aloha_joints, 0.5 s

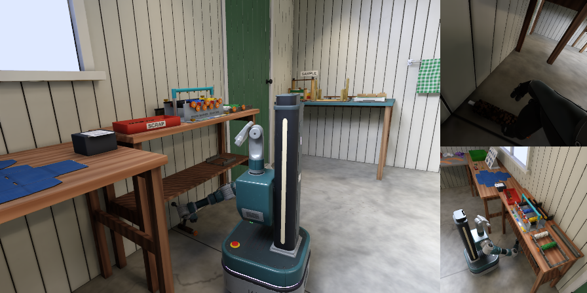R joints 54 18 -77 64 -160 101 -28, 624 -165 80, 34 -11 -93, -14 -99 6, 59, tips 15 10 125, 24 84 126, 6 84 125, -10 40 66, -21 39 60. Torso joints 24. Base. Camera -335 1046 1015, 47 -85 -25, -88 -48 -4
[0.948, 0.309, -1.337, 1.121, -2.790, 1.764, -0.493, 0.62, 0.015, 0.010, 0.125, 0.024, 0.084, 0.126, 0.006, 0.084, 0.125, -0.010, 0.040, 0.066, -0.021, 0.039, 0.060, 0.024, 0.000, 0.000, 0.000]

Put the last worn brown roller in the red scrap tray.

[0.948, 0.309, -1.337, 1.120, -2.790, 1.763, -0.493, 0.62, 0.015, 0.010, 0.125, 0.024, 0.084, 0.126, 0.006, 0.084, 0.125, -0.010, 0.040, 0.065, -0.021, 0.039, 0.060, 0.024, 0.013, 0.002, 0.000]
